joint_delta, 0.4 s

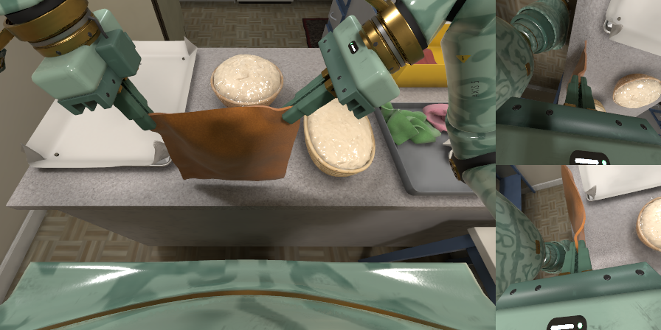R joints 58 30 -30 130 135 -122 -146, 343 -64 266, -3 64 -77, 100 4 0, 3. L joints 143 47 -121 131 144 -76 3, 333 152 261, 0 -21 -98, 100 4 -1, 3. Torso joints 378. Base. Head 0 60. Camera 118 1 498, 50 0 -87, 0 -100 0

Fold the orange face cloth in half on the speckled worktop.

R470489471488470484507497 L454506482505452523492497 B500500500
